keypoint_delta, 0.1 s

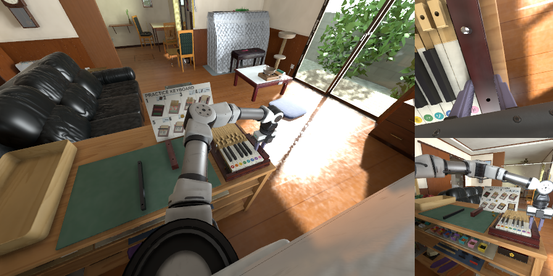R 290 591 499, 0 100 0, 93 0 37, 34. Base. Camera 661, 0 72 69, 100 0 0

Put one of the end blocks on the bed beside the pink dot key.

R500504500532500512468500487 B500500500
